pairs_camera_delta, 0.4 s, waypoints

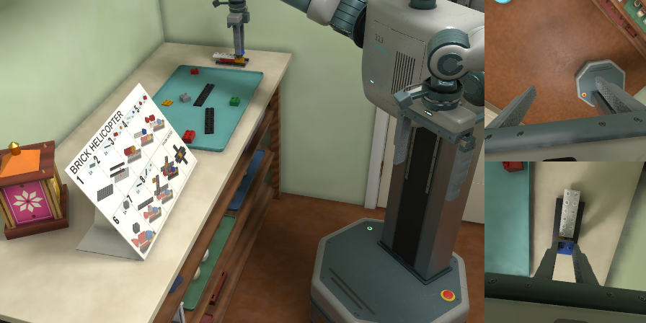R -11 -456 2118, 5 80 60, 31 -58 75, 31. L 362 27 1028, 5 80 60, -51 -49 70, 128. Base. Camera 1757, -5 -80 -60

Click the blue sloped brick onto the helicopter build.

R: position x=-2 y=+3 z=+2 grip=-30 | L: position x=+0 y=+0 z=+0 rotation rx=+0.0 ry=-0.1 rz=+0.1 | base forward=+0 left=+0 turn_left=+0.1
